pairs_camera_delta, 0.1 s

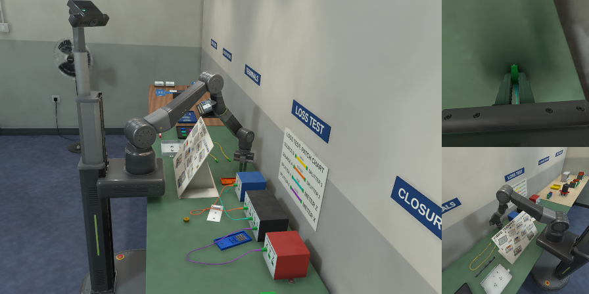R 125 143 2026, -6 92 39, 97 15 -20, 10. Base. Camera 923, 6 -92 -39

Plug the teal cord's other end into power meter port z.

position x=+0 y=-7 z=-3 grip=-10 | base forward=+0 left=+0 turn_left=+0.0
